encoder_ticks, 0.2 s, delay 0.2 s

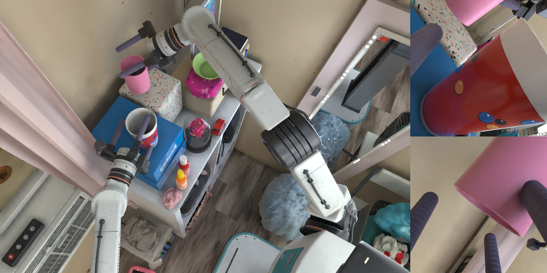R joints 145 -2 -34 66 105 -85 30, 814 -292 349, 65 57 -50, -38 -33 -87, 90. L joints 110 26 78 86 8 -21 -5, 702 -172 267, 26 -96 -11, -37 -20 91, 105. Torso joints 824. Camera 375 87 1094, 16 -36 -92, -88 -48 4
3701,2020,1657,2801,3243,1086,2389,90,3298,2345,2934,3026,2143,1813,1987,105,824

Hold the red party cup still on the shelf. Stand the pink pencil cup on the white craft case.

3668,2038,1663,2806,3244,1117,2337,67,3299,2346,2934,3028,2143,1813,1987,96,824
